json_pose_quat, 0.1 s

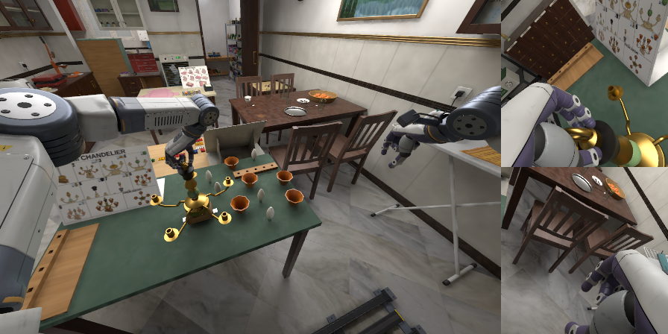R 541 -419 1178, 9 -2 -100, 98 -17 9, 26, tips 15 18 124, 15 76 125, 7 43 74, -10 40 66, -21 39 59. L 610 240 1097, 0 0 -100, 24 -97 0, 22, tips 16 -28 125, 24 -64 125, 6 -65 125, -10 -40 65, -21 -39 59. Base. Head 0 40. Camera 136 -1 1478, 77 0 -64, 0 -100 0
{"right": {"position": [0.541, -0.419, 1.178], "rotation": [0.035, 0.763, 0.644, 0.029], "gripper": 0.026, "thumb": [0.015, 0.018, 0.124], "index": [0.015, 0.076, 0.125], "middle": [0.007, 0.043, 0.074], "ring": [-0.010, 0.040, 0.066], "little": [-0.021, 0.039, 0.059]}, "left": {"position": [0.610, 0.240, 1.097], "rotation": [0.002, 0.992, 0.123, 0.000], "gripper": 0.022, "thumb": [0.016, -0.028, 0.125], "index": [0.024, -0.064, 0.125], "middle": [0.006, -0.065, 0.125], "ring": [-0.010, -0.040, 0.065], "little": [-0.021, -0.039, 0.059]}, "base": [0.000, 0.000, 0.000], "head": [-0.002, 0.693]}

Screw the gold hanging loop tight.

{"right": {"position": [0.541, -0.418, 1.178], "gripper": 0.027, "index": [0.015, 0.076, 0.126], "ring": [-0.010, 0.041, 0.066], "little": [-0.022, 0.039, 0.060]}, "left": {"position": [0.609, 0.241, 1.097], "rotation": [0.003, 0.997, -0.077, 0.004], "gripper": 0.006, "thumb": [0.017, -0.048, 0.119], "index": [0.023, -0.057, 0.123], "middle": [0.005, -0.057, 0.122], "ring": [-0.010, -0.040, 0.063], "little": [-0.020, -0.039, 0.056]}}
